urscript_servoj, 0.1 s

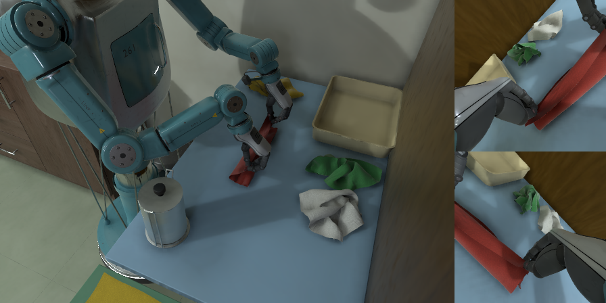R joints 35 7 -45 92 9 -92 46, 468 -48 864, -24 1 -97, 97 -2 -24, 0, tips 13 45 122, 19 54 125, 3 53 124. L joints 30 26 -36 100 24 -84 30, 469 181 857, -24 3 -97, -96 12 24, 0, tips 16 -48 121, 20 -55 125, 4 -53 124. Torso joints 368. Base. Camera 661 -713 1582, -26 67 -70, 93 37 0
servoj([0.6134, 0.1172, -0.7875, 1.5972, 0.1655, -1.6088, 0.8081]) # right
rq_move(255) # right
set_thumb([0.013, 0.045, 0.122]) # right
set_index([0.019, 0.054, 0.125]) # right
set_middle([0.003, 0.053, 0.124]) # right
servoj([0.5151, 0.4528, -0.6205, 1.7448, 0.4245, -1.4706, 0.5157]) # left
rq_move(255) # left
set_thumb([0.016, -0.048, 0.121]) # left
set_index([0.020, -0.055, 0.125]) # left
set_middle([0.004, -0.053, 0.124]) # left
set_torso([0.368])
set_base([0.000, 0.000, 0.0000])

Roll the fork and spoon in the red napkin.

servoj([0.6492, 0.0967, -0.7713, 1.4981, 0.1930, -1.5746, 0.7769]) # right
set_thumb([0.018, 0.064, 0.113]) # right
set_index([0.020, 0.039, 0.118]) # right
set_middle([0.004, 0.047, 0.121]) # right
servoj([0.5546, 0.4239, -0.6269, 1.6657, 0.4401, -1.4715, 0.4905]) # left
set_thumb([0.018, -0.064, 0.113]) # left
set_index([0.020, -0.041, 0.119]) # left
set_middle([0.005, -0.048, 0.122]) # left
set_base([0.000, 0.000, -0.0001])
